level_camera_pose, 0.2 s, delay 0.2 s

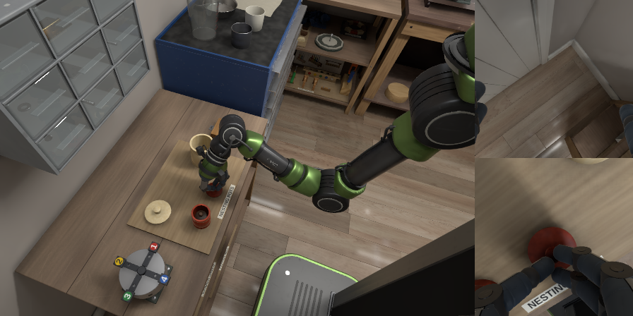R -26 775 449, 3 100 3, 76 -5 65, 0, tips 0 -8 145, 12 8 147, -12 4 145. L -294 717 -284, -36 92 -16, -49 -4 87, 126, tips 0 75 145, 12 -74 147, -12 -74 147. Camera 1572, 5 81 59, 100 -6 0
R493694362503600503576495565000t500500500i500500500m500500500 L427679179464592484451496587126t500500500i500500500m500500500

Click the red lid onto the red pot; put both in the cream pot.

R493687362t500504498i500494498
